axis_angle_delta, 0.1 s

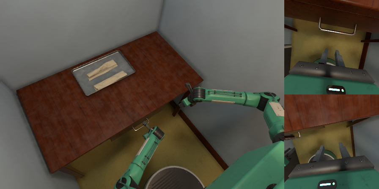R 548 -300 901, 25 0 -97, 1 -100 0, 49. L 532 2 741, 31 -1 -95, -1 -100 1, 24. Base. Camera 308 338 1996, 36 -34 -87, -56 -82 9

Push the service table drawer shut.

right position: 0.0 0.0 0.0
left position: -1.5 1.2 1.8; rotation: 0.68 0.73 0.00 0.1; gripper: 2.9
base: 0.0 0.0 0.0
